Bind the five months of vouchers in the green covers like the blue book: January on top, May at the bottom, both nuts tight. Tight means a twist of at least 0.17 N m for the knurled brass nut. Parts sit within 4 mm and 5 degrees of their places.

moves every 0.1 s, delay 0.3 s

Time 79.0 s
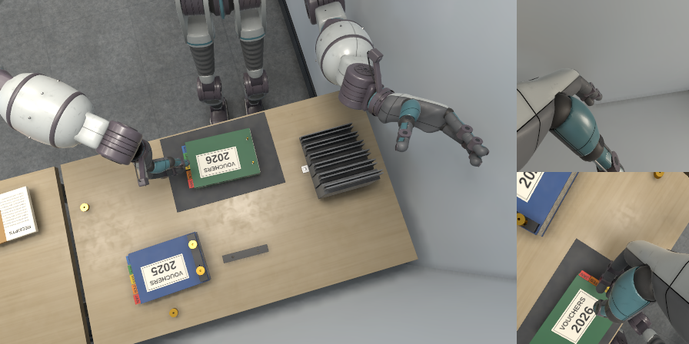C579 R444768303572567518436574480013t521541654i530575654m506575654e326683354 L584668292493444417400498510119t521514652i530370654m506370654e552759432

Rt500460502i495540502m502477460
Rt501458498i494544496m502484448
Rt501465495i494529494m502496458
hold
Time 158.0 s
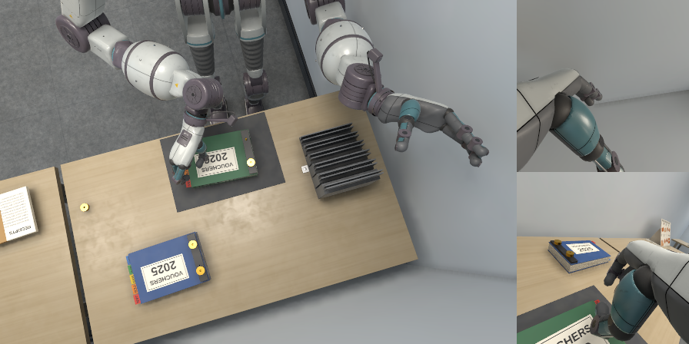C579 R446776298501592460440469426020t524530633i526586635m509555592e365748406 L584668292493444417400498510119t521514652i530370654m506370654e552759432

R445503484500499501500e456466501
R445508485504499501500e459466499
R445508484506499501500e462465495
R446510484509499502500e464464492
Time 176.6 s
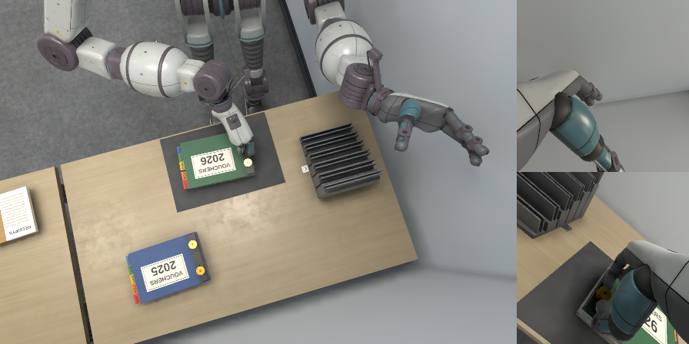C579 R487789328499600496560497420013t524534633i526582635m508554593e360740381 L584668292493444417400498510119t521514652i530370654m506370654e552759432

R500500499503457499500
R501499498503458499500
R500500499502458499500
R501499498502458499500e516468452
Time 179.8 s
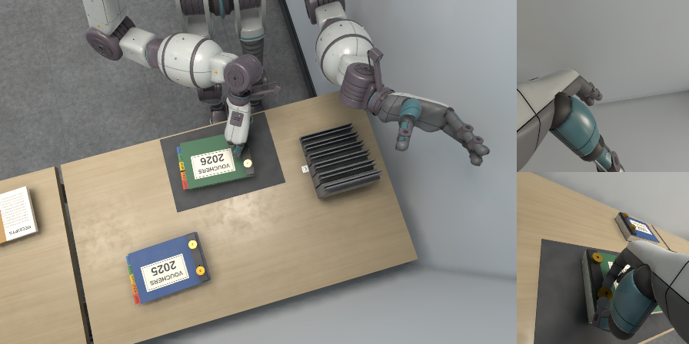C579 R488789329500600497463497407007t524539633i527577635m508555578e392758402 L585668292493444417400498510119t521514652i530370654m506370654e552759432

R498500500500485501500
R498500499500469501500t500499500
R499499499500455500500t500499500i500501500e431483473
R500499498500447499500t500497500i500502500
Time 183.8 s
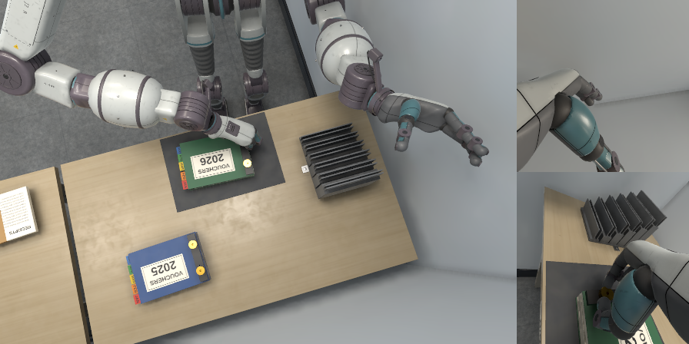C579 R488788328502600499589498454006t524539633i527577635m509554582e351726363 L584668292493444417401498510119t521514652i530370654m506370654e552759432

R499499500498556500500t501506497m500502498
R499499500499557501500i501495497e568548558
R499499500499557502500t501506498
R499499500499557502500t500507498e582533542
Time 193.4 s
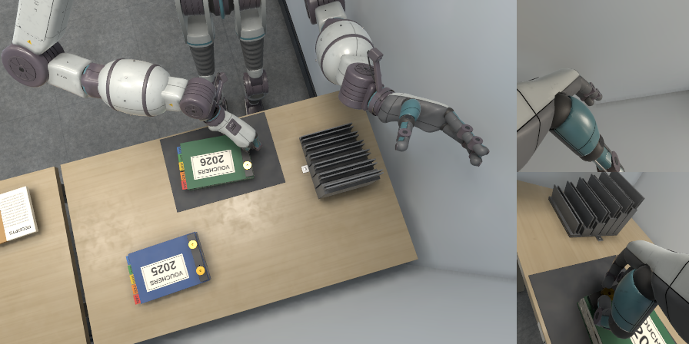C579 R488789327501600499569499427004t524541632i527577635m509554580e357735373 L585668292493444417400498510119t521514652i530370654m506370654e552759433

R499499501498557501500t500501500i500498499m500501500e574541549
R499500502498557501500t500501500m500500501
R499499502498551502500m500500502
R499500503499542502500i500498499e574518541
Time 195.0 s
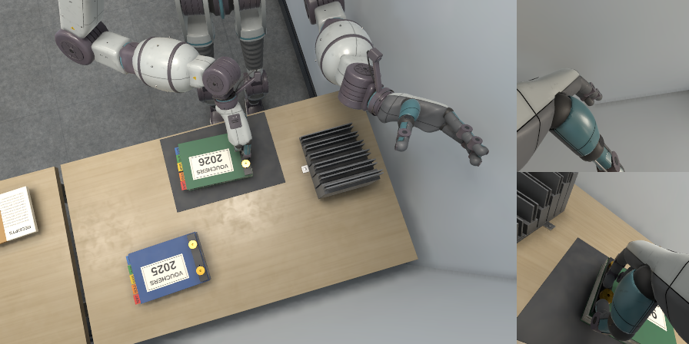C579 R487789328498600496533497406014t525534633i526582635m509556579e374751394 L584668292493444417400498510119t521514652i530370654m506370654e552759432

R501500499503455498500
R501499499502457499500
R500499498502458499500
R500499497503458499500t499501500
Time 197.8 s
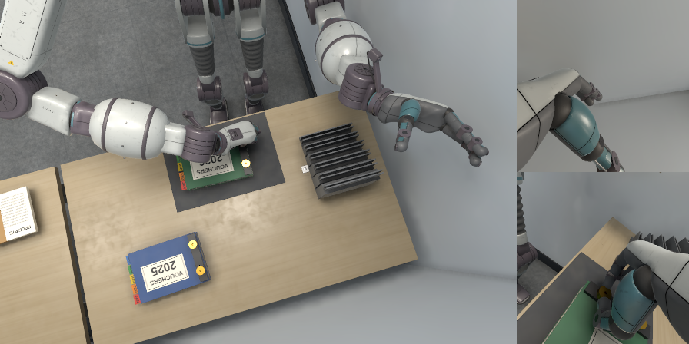C579 R487788326502600501597498523006t524539633i527577634m509554587e355709340 L584668292493444417401498510119t521514652i530370654m506370654e552759433

R500499501499540499500t502509496i501492496m500500496
R501499501499542500500t502508497i501493497m500500497
R501499500499544500500t502507497i501495497m500501497
R501499500498548500500t502506497i501496498e527550560
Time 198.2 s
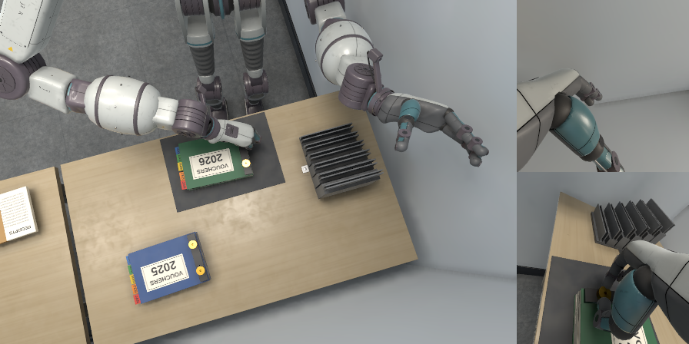C579 R487788327502600500597498474006t523539633i527576635m509554582e350717353 L584668292493444417401498510119t521514652i530370654m506370654e552759433

R500499500498553500500t502506498m500502499
R500499501498556501500i500497499m500501499e556553561
R500499501498557501500i500496499
R501499500499557502500e578542550
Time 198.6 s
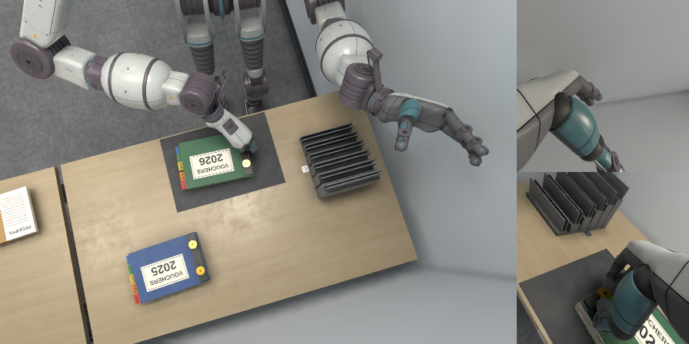C579 R486789327502600499562497422007t524538633i527576634m509555579e355735375 L584668292493444417400498510119t521514652i530370654m506370654e552759433

R500499500499557502500
R500499500499552502500e579525532
R500500502499543502500t501505498i501497498
R499500502499529502500t500502499i500498499
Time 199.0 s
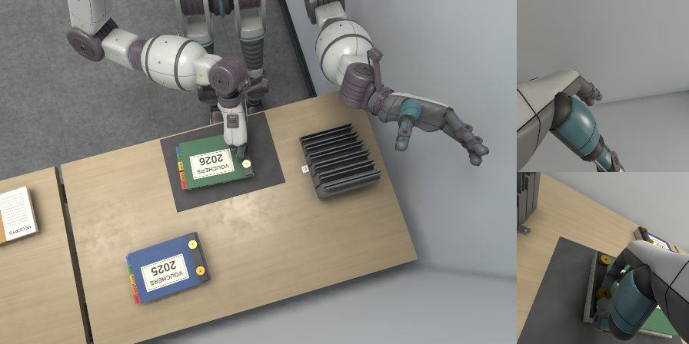C579 R486789327501600497478498402008t524537633i527576635m509556578e389757403 L585667292493444418400498510119t521514652i530370654m506370654e552759432

R499500502500515502500t500499500i500499500
R498500501500497502500i499500500
R498500500500480501500t500499500i500501500e467494488
R498500500500464500500t500499500
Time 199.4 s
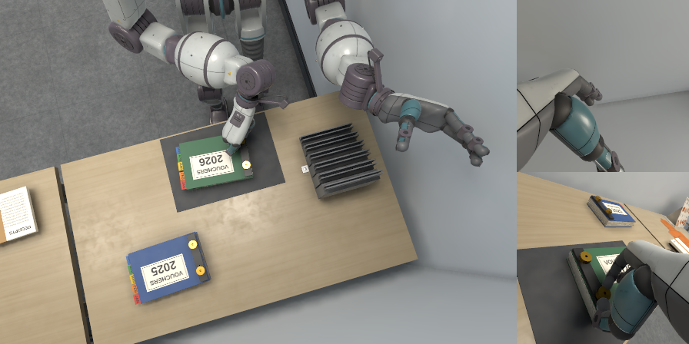C579 R486789328498600497439497421009t524537633i526577635m509556578e408761410 L585668292493444417400498510119t521514652i530370654m506370654e552759432

R499499499500452500500t500498500i500502500e426480469
R500500499500445500500t500496500i500503500
R501500499500443499500t500498500i500503499e419462453
R501499499501443498500
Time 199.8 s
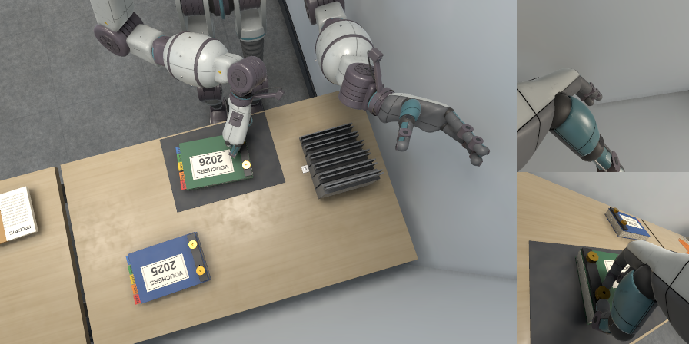C579 R486789328498600497469496405011t524536634i526579635m509556578e397759406 L585668292493444418400498510119t521514652i530370654m506370654e552759432

R500499500501443499500
R500499500502447498500e449446440
R500499500502452498500i500499500
R500499499502455498500i500498500
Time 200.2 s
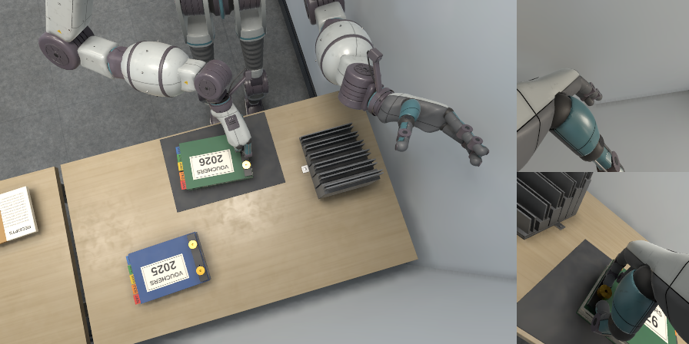C579 R486789327499600496555497417015t524533634i526583635m509556578e361741382 L584668292493444417400498510119t521514652i530370654m506370654e552759432

R500500500502457499500
R500500499502459499500i500497500
R500499499502460499500
R500499499502460499500
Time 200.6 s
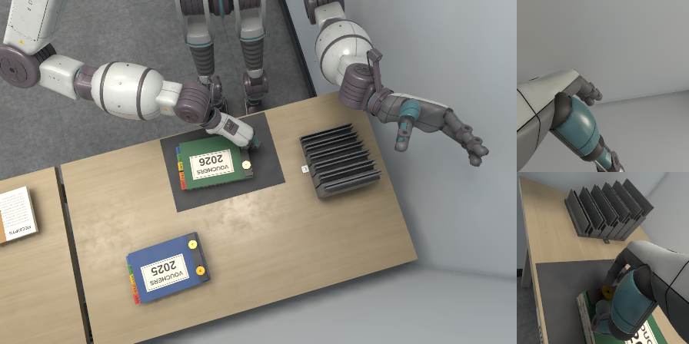C579 R487789327501600497592497460015t524533633i526583635m509556578e351726365 L584668292493444417400498510119t521514652i530370654m506370654e552759432

R500499499502460500500
R501500499502458500500
R502499500502456500500
R502499500502454500500t500502500m500499515
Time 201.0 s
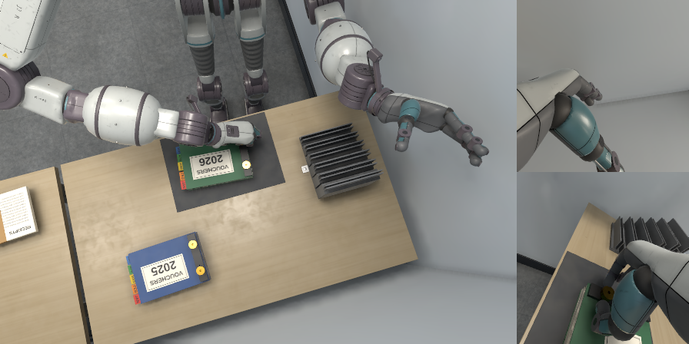C579 R487789327503600499599498515015t524533633i526581635m509556578e352710343 L584668292493444417400498509119t521514652i530370654m506370654e552759432

R502499500502456501500t500505500i500500499
R502499501501463501500i500501500
R502499501501488501500
R501499502501516501500t500498499
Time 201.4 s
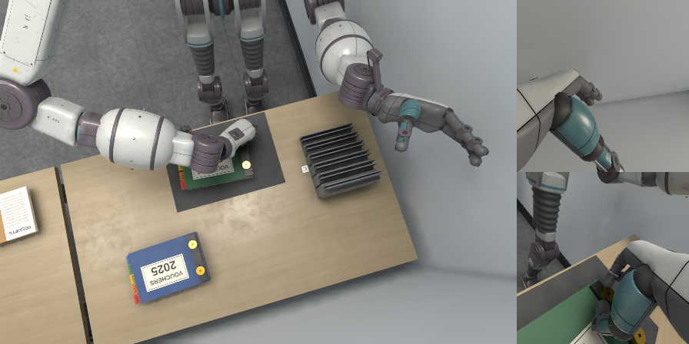C579 R487788327502600502567497575012t524535634i526580635m509554590e368703326 L584668292493444417400498510119t521514652i530370654m506370654e552759432

R499499502500536500500t501503497i501495498m500500498
R499499502500543499500t501512495i502487495m500499496
R499499501500544499500t502520491i503481491
R500499500500542499500t503520491i504482491m500500496
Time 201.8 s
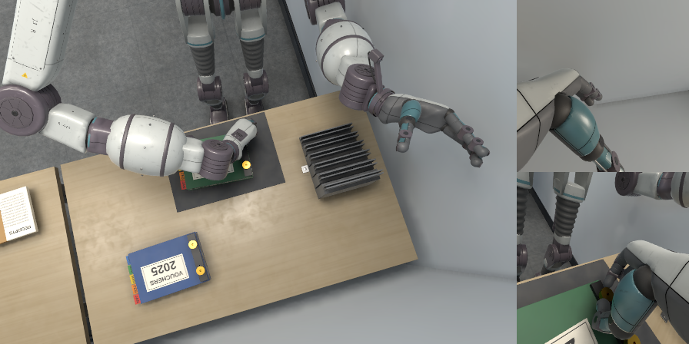C579 R488788327501600502568497573012t524536633i526581635m509555593e370704325 L585668291493444417400498510119t521514652i530370654m506370654e552759432

R500500500499540499500t503521490i504480490m500500496
R500500500499539499500m500500496
R499500501499539499500t503520491i501481491m500500496
R499499500499540499500t502517493i501484493m500500496
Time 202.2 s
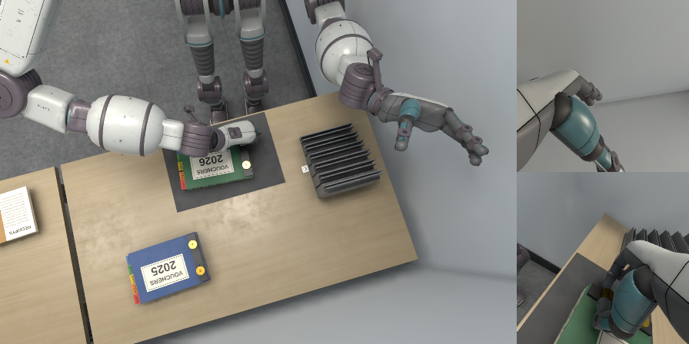C579 R488788327502600501599498514007t524538633i529578634m509554587e354707340 L585668292493444417400498510119t521514652i530370654m506370654e552759433

R499499499499541500500t502515493i501486493m500500496
R498500499499543500500t502512494i502487494m500500496
R498500499499546500500t501509495i502490495e518546555
R498500499499550501500t500507496i501491496m500501498
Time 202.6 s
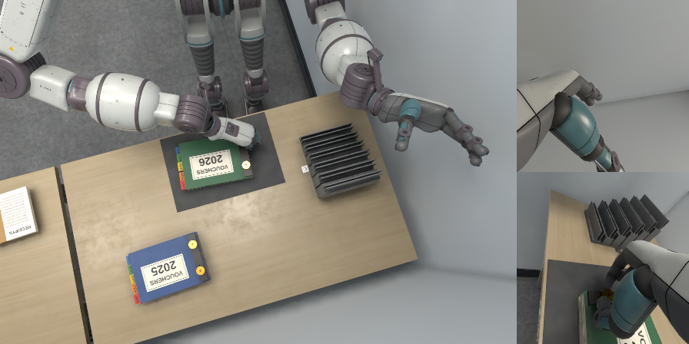C579 R487788327503600499594497466005t524540633i526577635m509554583e350717353 L585668292493444417400498510119t521514652i530370654m506370654e552759433

R498500500499554501500t500506497i501492497m500502498
R498500501499557501500i501493497e560552558
R499500501499557501500
R499500501499557501500t500506497e578540545
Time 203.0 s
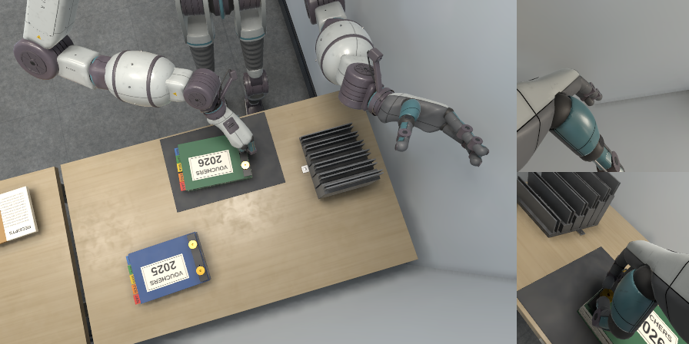C579 R487789327502600498553497415006t525539633i526577635m509555579e357736376 L584668292493444417400498510119t521514652i530370654m506370654e552759433

R499500502500554502500i501494497
R500500503500547502500e580524543
R500500503500536502500t500504499i501496499e566515538
R499500504500520501500t500501500i500499500
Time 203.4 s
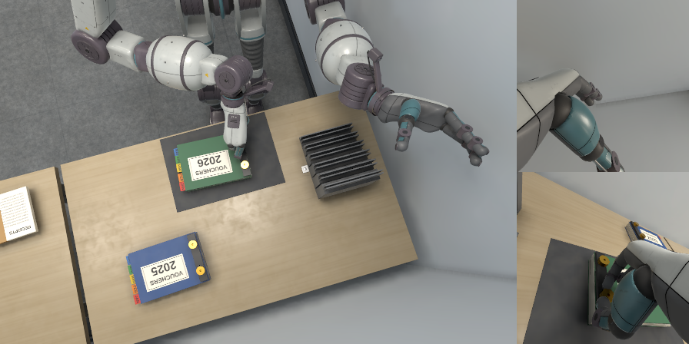C579 R486789327500600497468497405007t525539633i526577635m509556578e391758401 L585668292493444417400498510119t521514652i530370654m506370654e552759432

R499500503500508501500t501499500i500501500
Rt500499500
Rt500498500i500501500
hold
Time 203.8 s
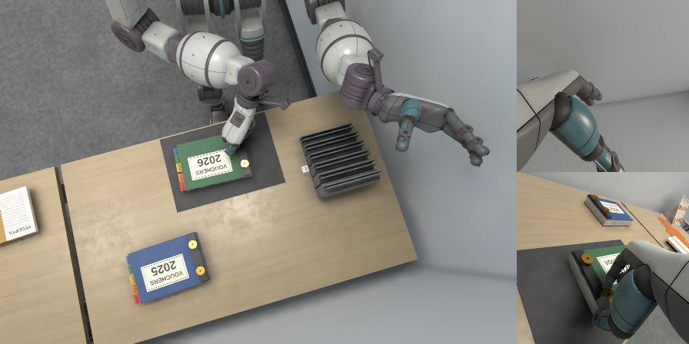C579 R486789328498600497439496421008t525539633i526578635m509556578e408761411 L585668292493444417400498510119t521514652i530370654m506370654e552759432

Rt500496500i499503500
Ri499504500
Rt500499500i499502500
Rt500498500i500502500m500499504
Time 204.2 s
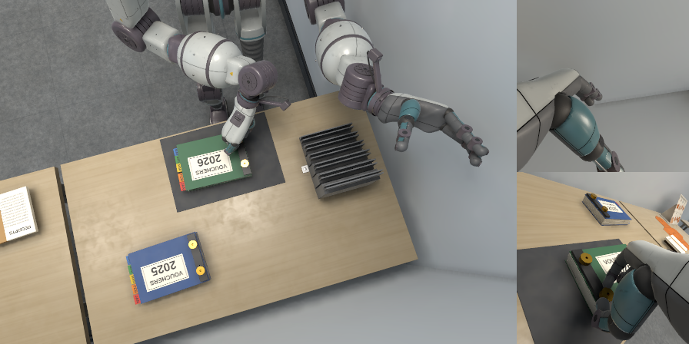C579 R486789328498600497438496421010t525537633i526579635m509556578e409762411 L584668292493444417400498510119t521514652i530370654m506370654e552759432

Rt499498500m500498509
Rm500498509
Rm500499509
Rm500500506
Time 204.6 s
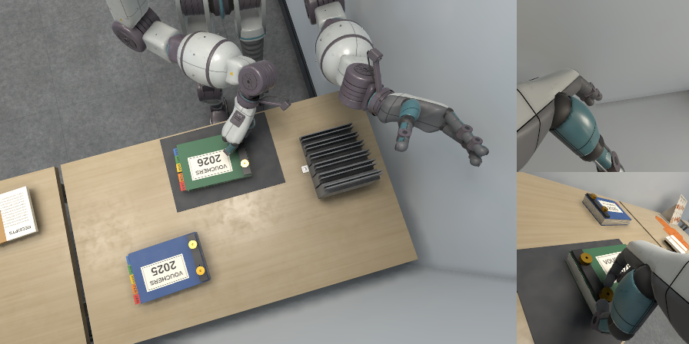C579 R486789328497600497438496421015t525534633i526583635m509555582e409762411 L584668292493444417400498510119t521514652i530370654m506370654e552759432

hold
R500499500t500499500i500501500m500501502
R500491500
R500484500m500500501
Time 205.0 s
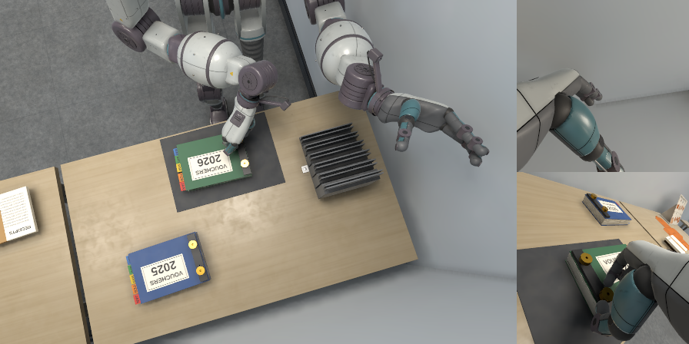C579 R486789328497600497438496421015t524533633i526583635m509554591e409762411 L585668292493444417400498510119t521514652i530370654m506370654e552759432

R497489500
R495501501500501501500
R495511501
R498513501
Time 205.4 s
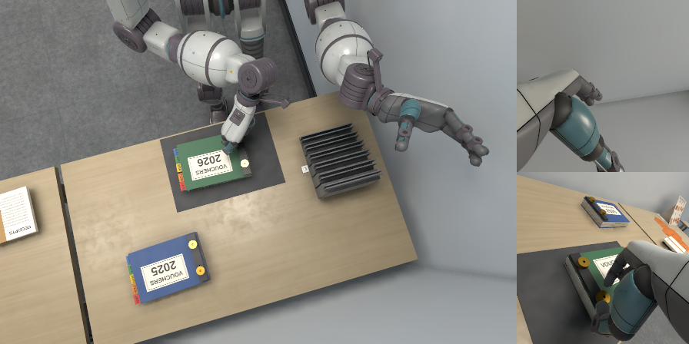C579 R486785328498600497438496421017t524532633i526584635m509554593e409762411 L584668292493444417400498510119t521514652i530370654m506370654e552759432

R499509500
hold
hold
hold
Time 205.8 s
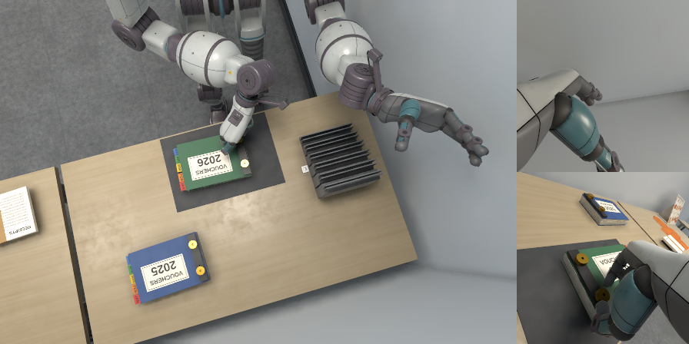C579 R484789329497600497438495422017t524532633i526584635m509554593e408762412 L584668292493444417400498510119t521514652i530370654m506370654e552759432

R500501501501501500500
Rt500503499i500497499m500500499
R501500499500489500500t500501500i500499500m499500500
R500500498500474500500t500503499i500497499m500500499e459493485
R498500498501459500500t500506498i501494498m500500497
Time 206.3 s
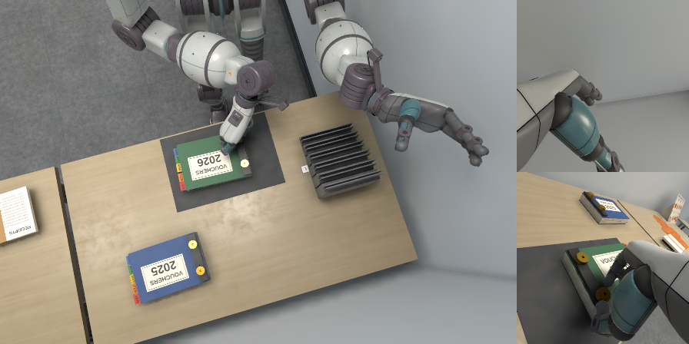C579 R484789329497600498437496422017t524532633i526584635m509554593e409762412 L584668292493444417400498510119t521514652i530370654m506370654e552759432

R499499498501449499500t500499500i500499500m500500501e422478466
R500499499501444499500t500499501i500502501
R499499498501444499500m500500502e419460452
R500499498501444498500
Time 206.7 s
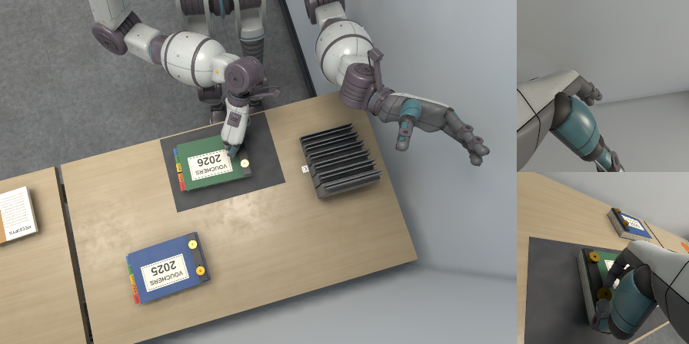C579 R485789328497600497483497401010t525536632i526579634m508554591e387757403 L584668292493444417400498510119t521514652i530370654m506370654e552759432

R500499499502444497500
R500500500502448498500e451447440
R500499499502452498500
R501499499503455498500
